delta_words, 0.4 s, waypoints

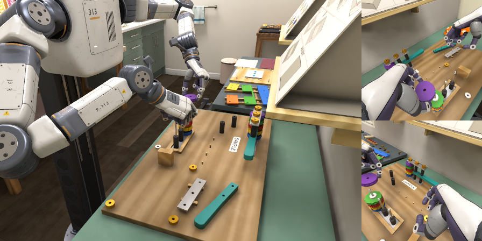R -8 385 736, 2 90 43, 100 0 -3, 15, tips 17 26 106, 17 68 108, 7 43 74, -10 41 66, -21 39 59. L 38 383 934, -29 91 -30, -74 -1 67, 32, tips 15 -15 124, 15 -78 125, 6 -45 63, -10 -42 56, -22 -42 51. Base. Camera 567, 0 46 89, 100 1 0

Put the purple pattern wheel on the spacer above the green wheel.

R left 9 down 3 near 67 cw 4 open 1t500500500i501499500m500500500r500500500l500500500 L left 20 down 6 near 15 cw 1 close 15t501485498i502515498m500500500r500500500l501501501 B500500500
